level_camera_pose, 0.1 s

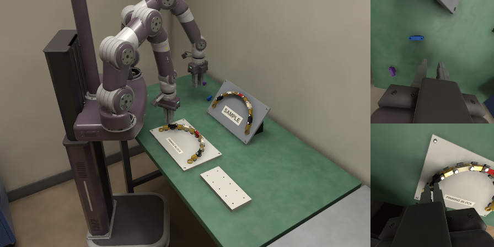R -70 839 1193, 0 100 0, 88 0 -47, 10. L 67 798 1459, 0 100 0, -77 0 -64, 26. Base. Camera 1753, 0 59 81, 100 -1 0
R483710548500600500588500453010 L517700615500600500423500436026 B500500500

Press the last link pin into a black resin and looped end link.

R483709548500600499588500453000
